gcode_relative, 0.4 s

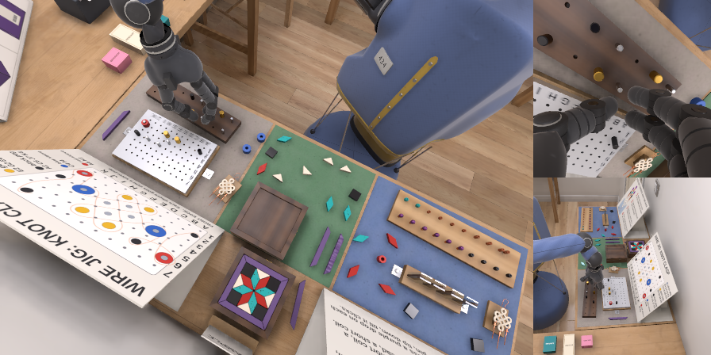R 688 -128 64, -10 23 -97, -87 45 20, 9, tips 0 -16 177, 15 15 178, -15 14 178. Base. Camera 757 255 634, -22 -26 -94, -86 50 6

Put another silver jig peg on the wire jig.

G91 G1 X-0.9 Y-0.3 Z-11.0 A0.0 B0.0 C0.0 S8.9
